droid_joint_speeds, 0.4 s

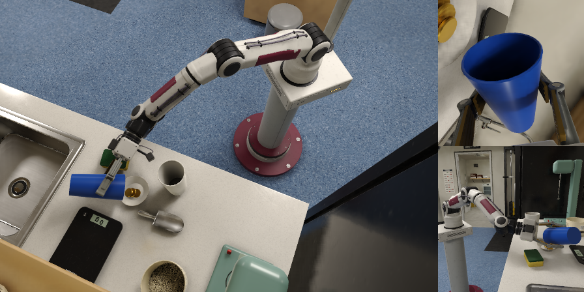R joints 85 66 53 116 39 -69, 256 -895 104, 64 -76 -13, 47 25 85, 79. Camera 632 -640 1064, -35 15 -92, 39 92 0

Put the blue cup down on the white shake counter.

[-0.02, -0.09, 0.26, 0.24, 0.11, -0.45, 0.52]
